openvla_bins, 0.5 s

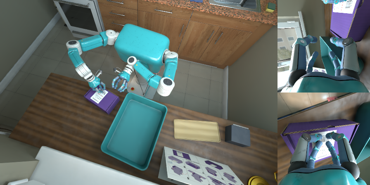R -278 -20 999, 32 56 76, 19 75 -63, 18, tips 0 -15 122, 17 0 123, 0 17 123, -15 0 122. L -148 -29 926, -51 86 -10, -51 -20 84, 49, tips 0 31 123, 31 0 124, 0 -32 123, -32 0 123. Base. Camera 991, 1 -41 -91

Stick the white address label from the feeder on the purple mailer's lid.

113 94 92 128 128 128 108 128 115 127 140 128 128 128 139 128 115 128 127 128 128 128 128 128 128 100 128 128 128 128 128 128 128 128 128 128 128 128 128 128 128
